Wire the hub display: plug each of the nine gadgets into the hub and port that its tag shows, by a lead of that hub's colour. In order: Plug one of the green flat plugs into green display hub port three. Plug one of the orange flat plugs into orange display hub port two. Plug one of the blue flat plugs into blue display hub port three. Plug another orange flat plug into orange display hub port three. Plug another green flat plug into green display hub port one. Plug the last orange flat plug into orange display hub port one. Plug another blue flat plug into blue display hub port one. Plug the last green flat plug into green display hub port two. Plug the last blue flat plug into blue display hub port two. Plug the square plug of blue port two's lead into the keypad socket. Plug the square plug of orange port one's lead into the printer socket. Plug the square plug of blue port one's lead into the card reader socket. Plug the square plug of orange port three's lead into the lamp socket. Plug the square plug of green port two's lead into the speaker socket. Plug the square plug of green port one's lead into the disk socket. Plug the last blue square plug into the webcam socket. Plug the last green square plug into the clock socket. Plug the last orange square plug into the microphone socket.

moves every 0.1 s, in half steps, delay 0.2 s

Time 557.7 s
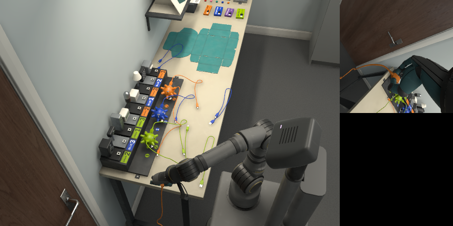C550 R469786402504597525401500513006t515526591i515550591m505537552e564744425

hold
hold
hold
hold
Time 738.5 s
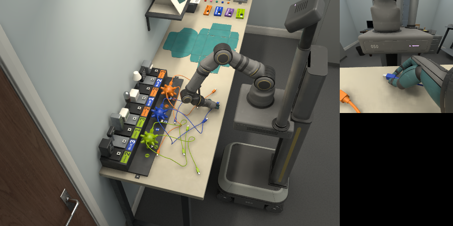C550 R539867570544572554577501436001t513530604i513549605m506537560e543774570

R500488500m500500497
R500478500
R501466502
R501448502t501509497m500500497
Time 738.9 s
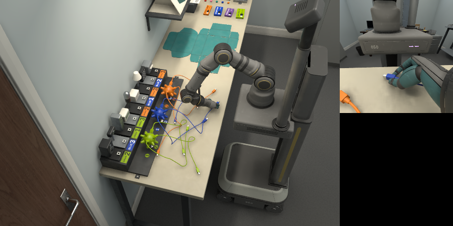C550 R539866570544572554577501436001t513529604i513549605m506537557e544773570

R500432503
R500432500
R501442502m500501498
R501462502
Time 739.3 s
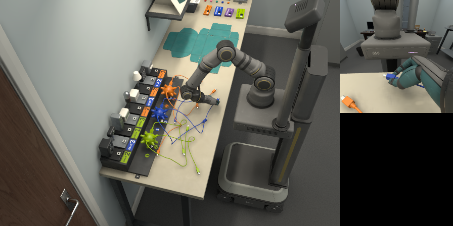C550 R539858570544572554577501436002t513529604i513549605m506537554e547769570

hold
hold
hold
hold
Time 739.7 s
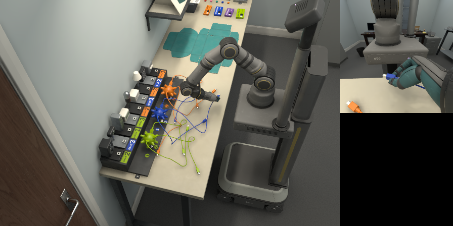C550 R539852570544572554577501436002t513529604i513549605m506538553e550764570

R494468505501506504500
R486434508504516512500
R471388518507534530500
R456360527511552546500
R438356540515568558500
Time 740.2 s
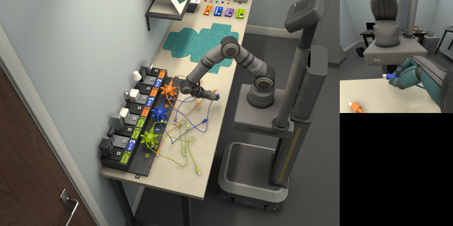C550 R538849570544573553575503434002t513529604i513549605m506538553e553762570

R424368548516578563500t502512496i502489496
R410400556514584564500t502514495i502487495
R399430561510588562500t503516494i503485494
R391458564509592560500t502518493i503483493
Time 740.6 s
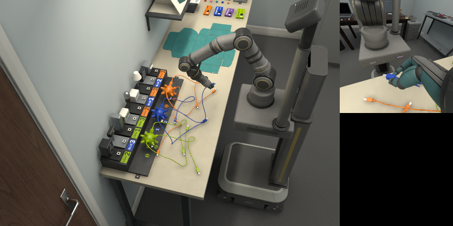C550 R530828575539581545546525415002t513530604i513549605m506538553e567752570

R388476567507594557500t502519492i503481491
R388488567506596552500t502520492i503480491
R391494567504596549500
R389498566500598547500t504520492
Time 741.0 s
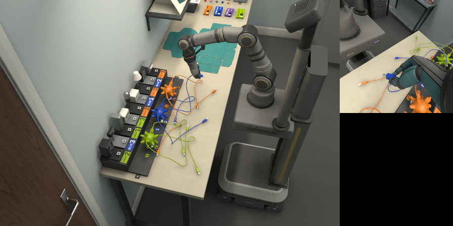C550 R513819584530590533491537408001t513530604i514549605m506538553e572750572

R389500566499600546500
R388502567495602541500
R386502568493604537500
R380506570490604534500
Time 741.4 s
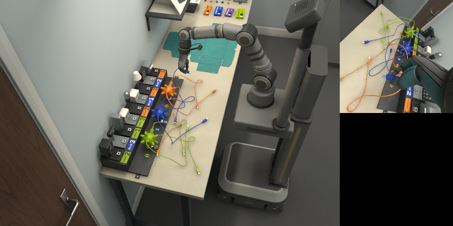C550 R496818594520596521438529427000t512531604i516549605m506538553e571751575

R374512572488604531500
R369530575486604528500t506520492
R368552574483600525500
R380576563484586519500
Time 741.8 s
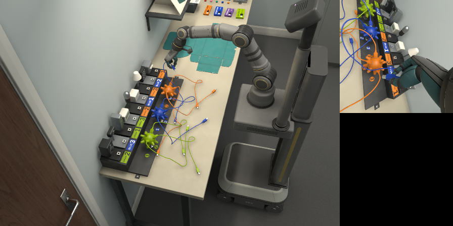C550 R477819604510599508405512473000t512531604i515549605m506538553e566754577

R396594548488566514500
R422592532493542507500
R443582520
R464560511500508503500
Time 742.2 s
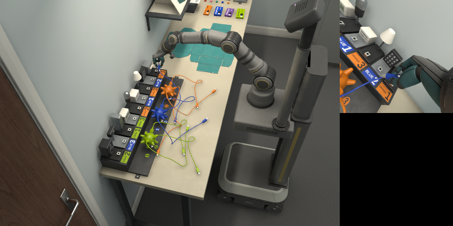C550 R458828614500600496402501520001t514530604i515549605m506538553e553765579

R479538505t503517493i501483492
R491520504t503511496i500489496
Rt502508497i500491497
Ri501492497
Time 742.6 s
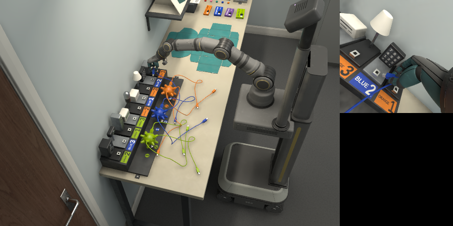C550 R451838617498600495404500529001t515530604i514549605m506538553e546774580

Rt499509497
hold
hold
hold
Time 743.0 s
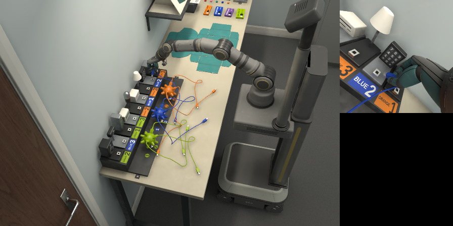C550 R450839617498600495404499529002t517530604i513550605m506538553e545775581

hold
R502498499
Rt498508497i501491497
hold
hold
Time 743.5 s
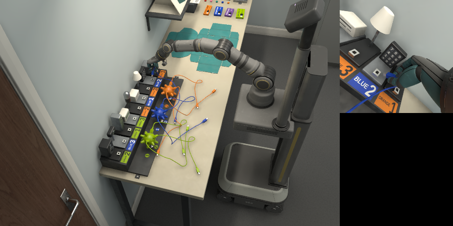C550 R450840617498600495404499529002t516530604i513550605m506538553e545775581

hold
hold
R504510495
R507520490499500498500t499507499i501492498
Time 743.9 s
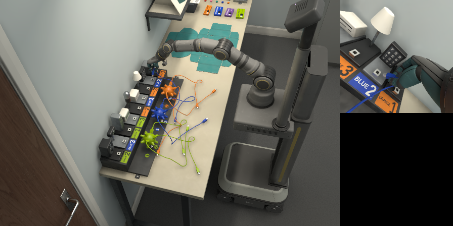C550 R450839617498600495404499529002t515530604i513550605m506538553e545775580

R506520488t499506499i501493498
Ri501494498m500500501
R501502494t500506498
R499496496t500505498
